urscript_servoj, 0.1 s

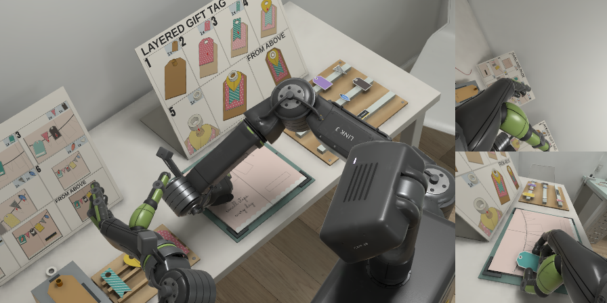R joints 95 16 -117 85 -104 104 12, 529 -189 10, 42 -19 -89, -41 -91 0, 17, tips 17 25 106, 17 70 108, 6 44 68, -9 41 61, -21 40 55. L joints 75 43 -19 138 56 -92 149, 417 131 456, 52 -86 5, -83 -48 27, 96, tips 15 12 123, 21 -106 124, 4 -106 125, -13 -107 122, -28 -104 102. Torso joints 330. Base. Camera -157 639 1389, 39 -52 -76, -84 -55 -5
servoj([1.6541, 0.2757, -2.0367, 1.4760, -1.8221, 1.8232, 0.2087]) # right
rq_move(209) # right
set_thumb([0.017, 0.025, 0.106]) # right
set_index([0.017, 0.070, 0.108]) # right
set_middle([0.006, 0.044, 0.068]) # right
set_ring([-0.009, 0.041, 0.061]) # right
set_little([-0.021, 0.040, 0.055]) # right
servoj([1.3174, 0.7516, -0.3239, 2.4048, 0.9737, -1.6009, 2.5955]) # left
rq_move(0) # left
set_thumb([0.015, 0.012, 0.123]) # left
set_index([0.021, -0.106, 0.124]) # left
set_middle([0.004, -0.106, 0.125]) # left
set_ring([-0.013, -0.107, 0.122]) # left
set_little([-0.028, -0.104, 0.102]) # left
set_torso([0.330])
set_base([0.000, 0.000, 0.0000])

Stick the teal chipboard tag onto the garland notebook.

servoj([1.6556, 0.2563, -2.0806, 1.4657, -1.8125, 1.7760, 0.2223]) # right
rq_move(219) # right
set_thumb([0.017, 0.026, 0.106]) # right
set_index([0.017, 0.067, 0.107]) # right
set_ring([-0.010, 0.041, 0.061]) # right
servoj([1.3078, 0.7544, -0.3223, 2.4116, 0.9697, -1.5969, 2.5970]) # left
set_torso([0.332])
set_base([0.000, 0.000, -0.0001])
